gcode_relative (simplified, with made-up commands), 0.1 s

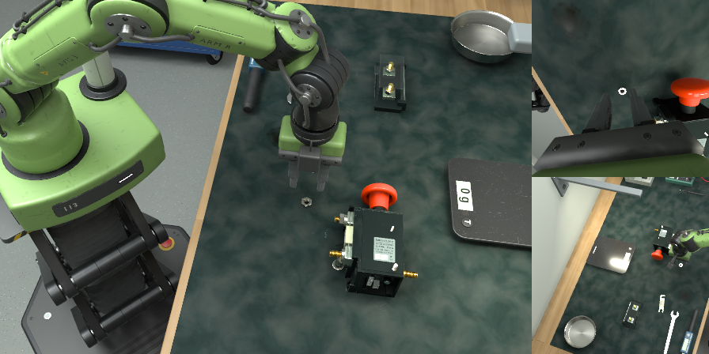R 365 316 963, 0 0 -100, 72 70 0, 34. Camera 739 -54 1672, -47 36 -80, 60 80 0

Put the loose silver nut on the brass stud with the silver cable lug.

G91 G1 X1.1 Y-0.5 Z-7.5 A0.0 B0.0 C0.5 S33.6
